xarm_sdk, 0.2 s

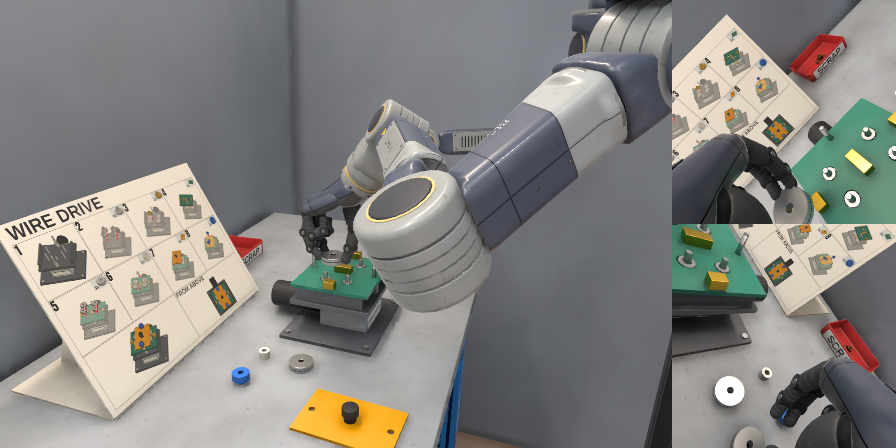R 490 -235 79, -1 0 -100, 81 58 0, 23, tips 15 28 124, 23 65 126, 6 66 125, -10 40 66, -21 39 59. L 466 81 171, 0 0 -100, -98 21 0, 30, tips 15 -24 124, 25 -69 126, 6 -69 125, -10 -42 56, -22 -41 51. Base. Camera 190 797 486, 34 -88 -33, -93 -35 0
right.set_servo_cartesian([490.5, -234.7, 78.9, -179.8, -0.3, 125.5])
right.set_gripper_position(199)
right.move_thumb(14.7, 27.9, 124.2)
right.move_index(23.3, 65.3, 125.7)
right.move_middle(6.2, 65.6, 125.1)
right.move_ring(-9.7, 40.3, 66.3)
right.move_little(-21.5, 39.1, 59.2)
left.set_servo_cartesian([466.2, 81.3, 171.3, 180.0, -0.1, -101.9])
left.set_gripper_position(268)
left.move_thumb(15.0, -23.7, 124.2)
left.move_index(24.6, -69.3, 125.5)
left.move_middle(5.6, -68.8, 125.1)
left.move_ring(-10.4, -42.1, 56.3)
left.move_little(-22.0, -41.3, 51.2)
base.move(0.0, 0.0, 0.0)

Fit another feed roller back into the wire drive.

right.set_servo_cartesian([490.4, -235.7, 52.0, -180.0, 0.1, 125.0])
right.set_gripper_position(195)
right.move_thumb(14.9, 27.7, 124.0)
right.move_middle(6.5, 64.9, 125.0)
right.move_ring(-9.8, 40.0, 65.8)
right.move_little(-21.3, 39.2, 59.2)
left.set_servo_cartesian([458.6, 39.5, 159.7, 179.9, -0.1, -95.9])
left.set_gripper_position(137)
left.move_thumb(17.0, -46.6, 118.1)
left.move_index(22.7, -56.7, 122.4)
left.move_middle(5.5, -58.7, 121.9)
left.move_ring(-10.6, -42.3, 56.1)
left.move_little(-21.3, -40.5, 51.8)
